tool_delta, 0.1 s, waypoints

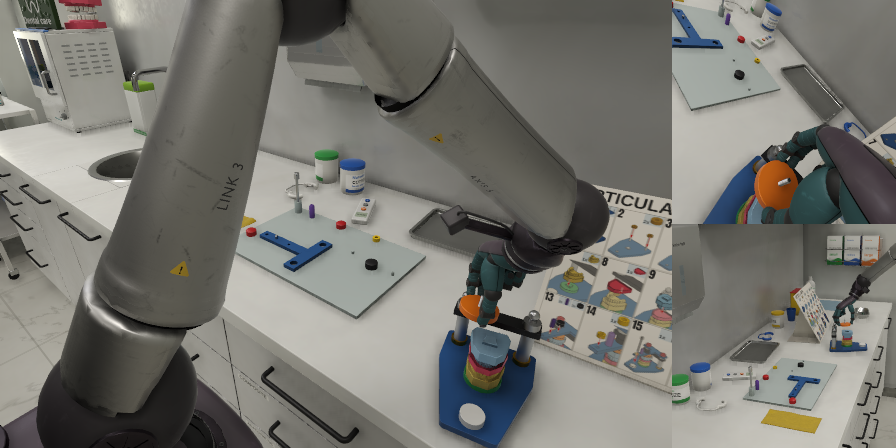R 216 398 480, -11 99 -1, 17 3 98, 52, tips 15 13 124, 24 80 126, 6 81 125, -10 42 58, -22 41 52. Base. Camera 549, 0 48 88, 100 1 0

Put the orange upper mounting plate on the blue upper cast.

R476478510495488495486t501508499i500498500m500496499r500500500l500500500 B500500500
